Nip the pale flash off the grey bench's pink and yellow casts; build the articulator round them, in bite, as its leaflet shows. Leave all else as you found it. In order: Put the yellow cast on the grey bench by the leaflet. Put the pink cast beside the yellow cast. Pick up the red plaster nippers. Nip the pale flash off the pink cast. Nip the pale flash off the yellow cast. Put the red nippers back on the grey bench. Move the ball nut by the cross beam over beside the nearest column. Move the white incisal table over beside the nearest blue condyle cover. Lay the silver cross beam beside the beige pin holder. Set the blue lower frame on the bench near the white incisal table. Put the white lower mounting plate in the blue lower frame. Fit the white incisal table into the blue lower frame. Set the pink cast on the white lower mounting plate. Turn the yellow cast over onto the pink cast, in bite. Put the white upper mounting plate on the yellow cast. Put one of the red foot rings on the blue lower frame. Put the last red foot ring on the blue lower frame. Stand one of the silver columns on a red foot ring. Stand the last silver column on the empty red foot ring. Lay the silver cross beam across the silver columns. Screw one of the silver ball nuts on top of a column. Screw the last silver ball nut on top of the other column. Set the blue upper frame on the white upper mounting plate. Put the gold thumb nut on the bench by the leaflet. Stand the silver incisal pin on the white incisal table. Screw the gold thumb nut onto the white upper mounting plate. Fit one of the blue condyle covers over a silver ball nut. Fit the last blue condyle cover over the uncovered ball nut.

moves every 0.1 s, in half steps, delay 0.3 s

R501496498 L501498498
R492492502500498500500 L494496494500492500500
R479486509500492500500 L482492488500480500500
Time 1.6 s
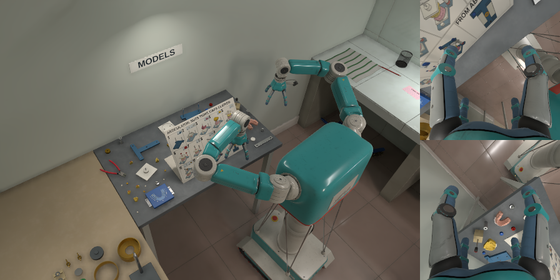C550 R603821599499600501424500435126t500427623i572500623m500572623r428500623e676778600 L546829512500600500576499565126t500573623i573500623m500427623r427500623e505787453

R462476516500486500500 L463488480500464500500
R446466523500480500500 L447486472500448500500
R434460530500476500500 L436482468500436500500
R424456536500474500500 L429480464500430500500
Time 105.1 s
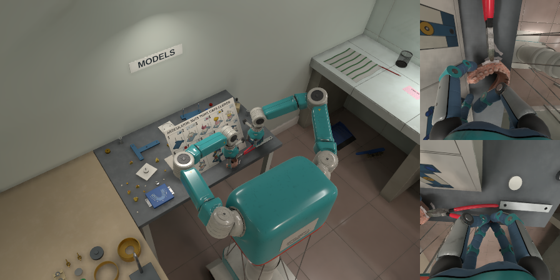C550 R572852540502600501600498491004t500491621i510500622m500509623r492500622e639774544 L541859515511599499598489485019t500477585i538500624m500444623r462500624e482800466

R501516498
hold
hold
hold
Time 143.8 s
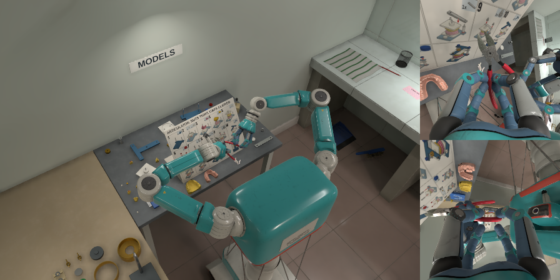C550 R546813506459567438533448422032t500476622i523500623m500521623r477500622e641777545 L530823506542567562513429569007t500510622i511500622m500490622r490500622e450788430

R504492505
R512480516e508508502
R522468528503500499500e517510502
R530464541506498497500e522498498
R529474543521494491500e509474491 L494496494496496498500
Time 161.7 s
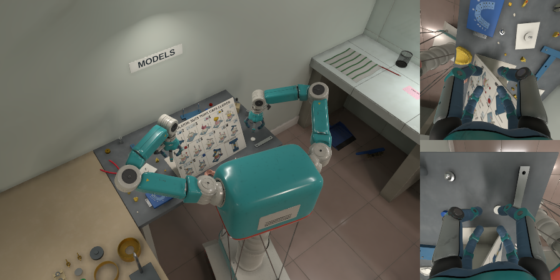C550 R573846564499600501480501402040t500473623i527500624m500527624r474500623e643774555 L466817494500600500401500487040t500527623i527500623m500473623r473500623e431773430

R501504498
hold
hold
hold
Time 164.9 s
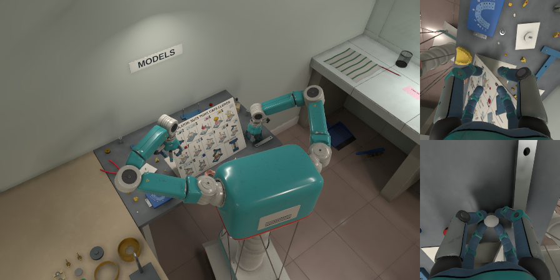C550 R572864559499600500473500404023t500483623i521500623m500520623r483500623e640782557 L466817493500600500401500487040t500527623i527500623m500473623r473500623e431773430

Rt500507497i490500496m500490496r508500496
hold
R504506502t500505498i491500497
hold
hold
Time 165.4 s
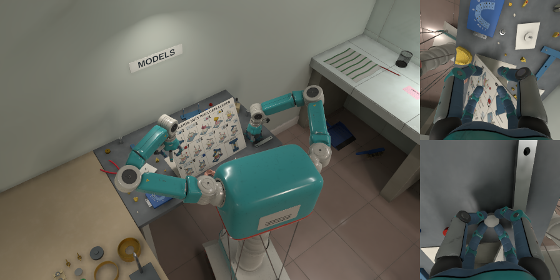C550 R572864559500600500473500404021t500485623i520500623m500519623r485500623e639782557 L466817494500600500401500487040t500527623i527500623m500473623r473500623e431773430

R504490502
R501472507
R489458524
R480456546
R472466569
R467478582e462508502
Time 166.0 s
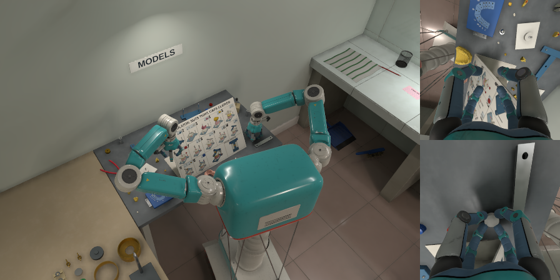C550 R572860560500600500473500404021t500485623i519500623m500519623r485500623e640780557 L466817494500600500401500487040t500527623i527500623m500473623r473500623e431773430

R465490586499500502500e450518505
R464498583e445528505
R473516567e451532503
R482532547
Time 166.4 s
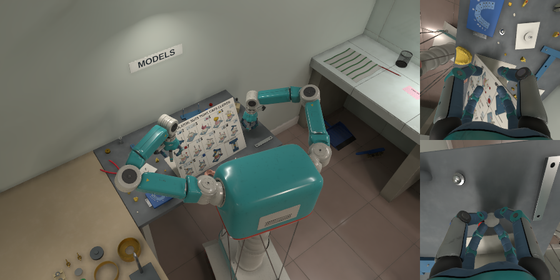C550 R566855576500600500473500404021t500485623i519500623m500519623r485500623e634781557 L466817494500600500401500487040t500527623i527500623m500473623r473500623e431773430

R491536525
R498532508
R500520500
R501512498
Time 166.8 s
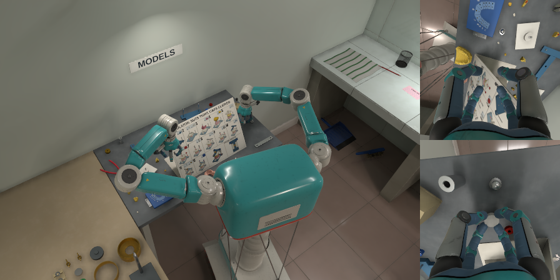C550 R560859589500600500473500404021t500485623i519500623m500519623r485500623e624787557 L466817494500600500401500487040t500527623i527500623m500473623r473500623e431773430

hold
hold
R501500498i491501496r506501497
Ri491501496r506501497
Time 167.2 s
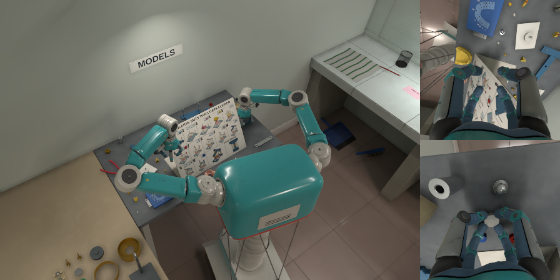C550 R560864590500600500473500404021t500485623i519500623m500519623r485500623e623791558 L466817494500600500401500487040t500527623i527500623m500473623r473500623e431773430

Rt500504498i493501497m500493497r505501498
R501498498t500501499i498500499m500498499r502500499
Rt500499500i501500500m500501500r499500500
Rt500498500i502500500m500502500r498500500
R501494498t500497500i503500500m500503500r497500500
R501480498t500496500i505500500m500505500r496500500
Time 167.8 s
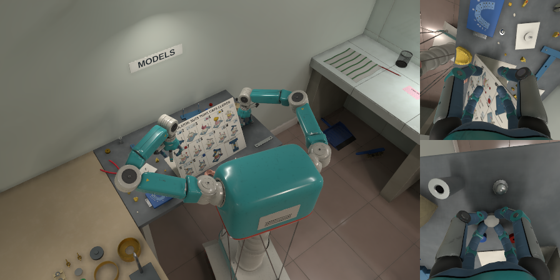C550 R560864590500600500473500404022t500484623i520500623m500520623r484500623e623791558 L466817494500600500401500487040t500527623i527500623m500473623r473500623e431773430

R501458498500502500500t500487500i512500500m500512500r487500500
R503434495500504500500t500481500i517500500m500517500r481500500
R507420490500510500500i512500500m500512500
R512416486500534500500i507500500m500507500r490500500e519444490
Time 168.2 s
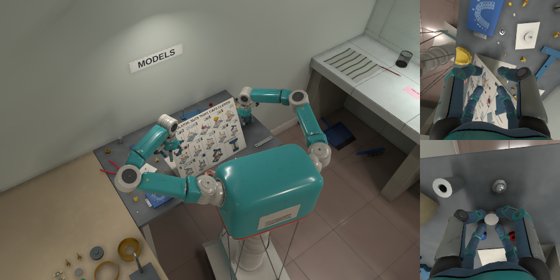C550 R560861590500600500473500404030t500480623i524500623m500524623r480500623e623790558 L466817494500600500401500487040t500527623i527500623m500473623r473500623e431773430

R518420480500558500500t500497500
R522424471500570500500
R527430467498572499500
R534436462498574499500e539448482
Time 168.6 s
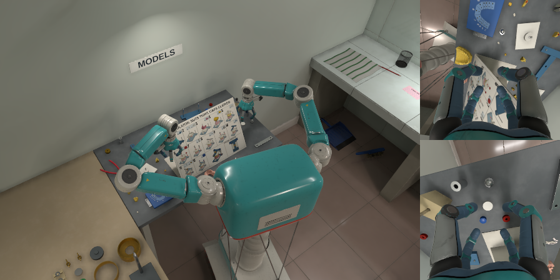C550 R562845588500600500456500410061t500463623i537500623m500537623r464500623e626781556 L466817494500600500401500487040t500527623i527500623m500473623r473500623e431773430

R537442456501574498500e545448479
R543452450501574498500e551452477
R547464446498574499500e554458475
R549482442498574499500e554466475
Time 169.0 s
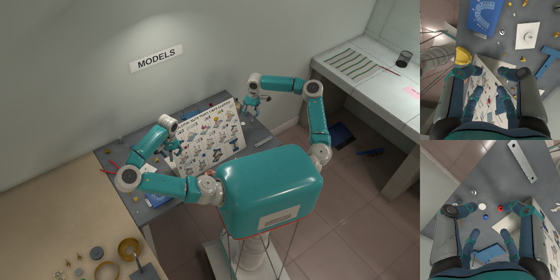C550 R568831580500600500416500447062t500462623i537500623m500537623r463500623e634769553 L466817494500600500401500487040t500527623i527500623m500473623r473500623e431773430

R549500442500574500500e554476477
R546522448500574500500e547484480
R541542454500574500500e534494487
R531558464498574499500e518502496
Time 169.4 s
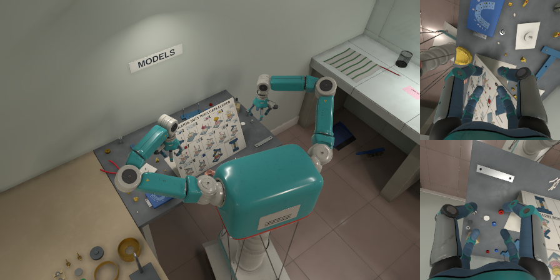C550 R579825568500600500400500499062t500462623i537500623m500537623r463500623e646760548 L466817494500600500401500487040t500527623i527500623m500473623r473500623e431773430

R520566475498574499500
R513564484500566500500
R507556490501554498500
R503542495501540498500
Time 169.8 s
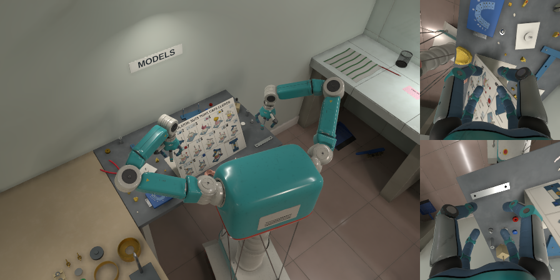C550 R587835560500600500414500552062t500462623i537500623m500537623r463500623e654758545 L466817494500600500401500487040t500527623i527500623m500473623r473500623e431773430

R501528498500530500500
R501516498500520500500
R501508498500510500500
R501502498
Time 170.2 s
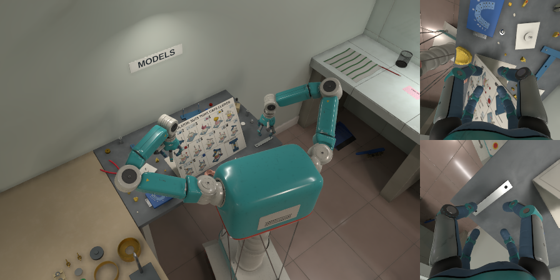C550 R588847558500600500439500579062t500462623i537500623m500537623r463500623e652761547 L466817494500600500401500487040t500527623i527500623m500473623r473500623e431773430

hold
hold
Rt500502501i504500500m500502500r496500500
R500498500t500503501
Ri504500500r496500500
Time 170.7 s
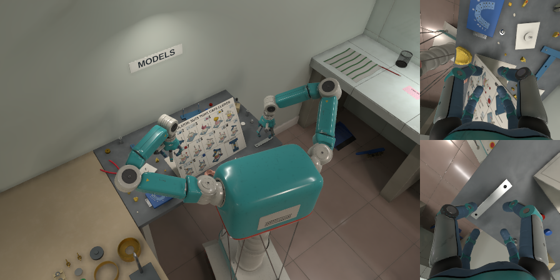C550 R588849558500600500445500583062t500462623i537500623m500537623r463500623e652762548 L466817494500600500401500487040t500527623i527500623m500473623r473500623e431773430

Rt500508498i504500500r496500500
Ri504500500r496500500
Rt500507498i504500500r496500500
Rt500507497i504500500r496500500
Rt500507497i504500500r496500500
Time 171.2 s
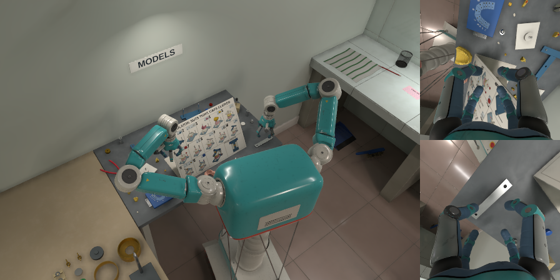C550 R588849558500600500445500583059t500466623i542500623m500539623r459500623e652762548 L466817494500600500401500487040t500527623i527500623m500473623r473500623e431773430

Rt500506498i504500500r496500500
Rt500505499i504500500r496500500
Rt500504499i504500500r496500500
Rt500505499i504500500r496500500
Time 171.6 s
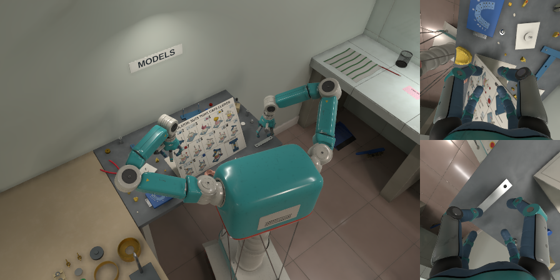C550 R588849558500600500445500583050t500476620i546500623m500539623r454500623e652762548 L466817494500600500401500487040t500527623i527500623m500473623r473500623e431773430

Rt500502501i504500500r496500500
Rt500503500i504500500r496500500
Rt500503500i504500500r496500500
Rt500506497i504500499r496500499
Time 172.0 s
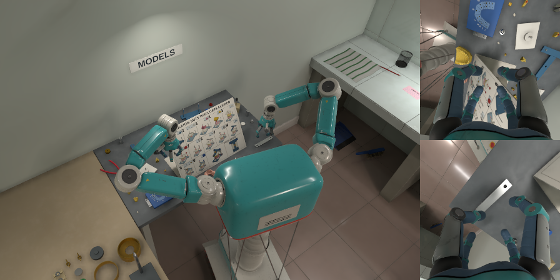C550 R588849558500600500445500583043t500483618i551500623m500539623r449500623e652762548 L466817494500600500401500487040t500527623i527500623m500473623r473500623e431773430

Rt500506497i504500499r496500499
Rt500505497r497500500
Rt500504498i502500500
Rt500504498
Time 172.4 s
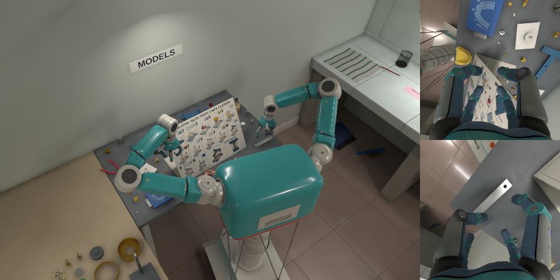C550 R588849558500600500445500583039t500487617i555500623m500539623r445500623e652762548 L466817494500600500401500487040t500527623i527500623m500473623r473500623e431773430

Rt500504499r499500500
Rt500504499i501500500r499500500
Rt500504498
Rt500504498r499500500
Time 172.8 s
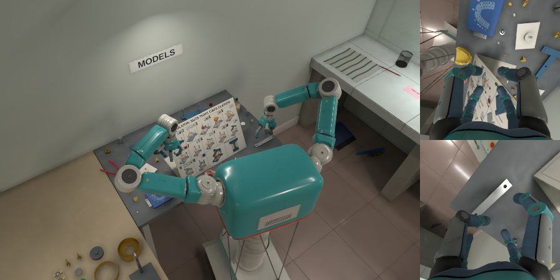C550 R588849558500600500445500583033t500493615i558500623m500539623r442500623e652762548 L466817494500600500401500487040t500527623i527500623m500473623r473500623e431773430

Rt500504498r499500500
R501498498t500516488i506500500r494500500
R501508494t500519484r494500500
R499520488t500518483i506500500r494500500e492500502
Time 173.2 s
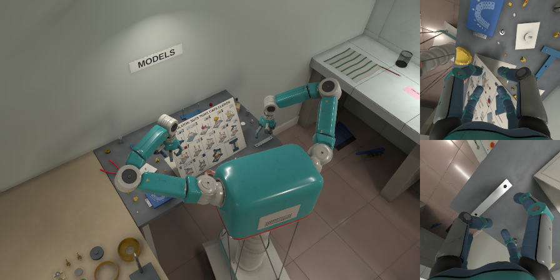C550 R588849558500600500445500583028t500497613i558500623m500539623r442500623e652762548 L466817494500600500401500487040t500527623i527500623m500473623r473500623e431773430

R499528486t500514485i506500500r494500500
R500532487i506500500r494500500
R501536489t500504494i506500500r494500499
R501536494502498501500t500501495i506500499r493500499
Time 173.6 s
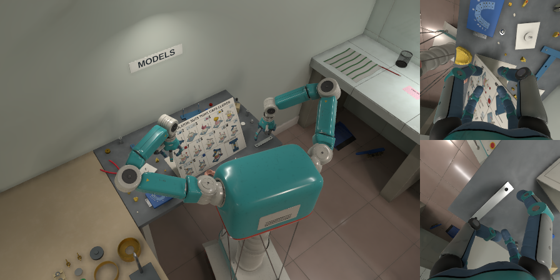C550 R588852557500600500445500583008t500518596i565500623m500539623r435500623e651762548 L466817494500600500401500487040t500527623i527500623m500473623r473500623e431773430

R500532496t500500496i507500498r493500498
R501524498i507500498r493500498
R500516500
R500510500
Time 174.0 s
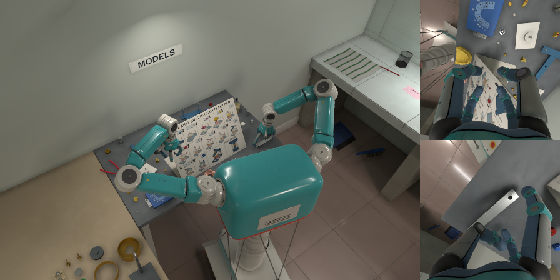C550 R588860555500600500444500583002t500524587i573500622m500539623r427500622e648765550 L466817494500600500401500487040t500527623i527500623m500473623r473500623e431773430

hold
Rm500502501
R502500496498500499500m500503501
Rm500504501
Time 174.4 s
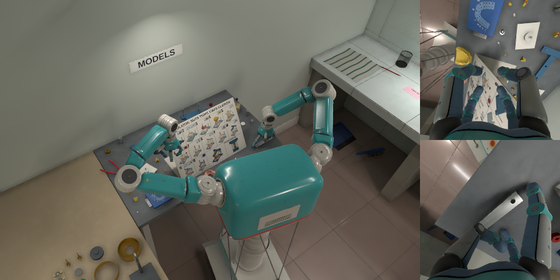C550 R588864555500600501444499583001t500524585i579500620m500538623r421500620e647768551 L466817494500600500401500487040t500527623i527500623m500473623r473500623e431773430

R501500498m500505502
Rm500505502
hold
Rm500506501
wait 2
Ri495500502m500507500r506500502
Ri492500503r509500503
Ri492500503r509500503
R500500500i493500502m500506500r509500502
Ri494500501r508500501
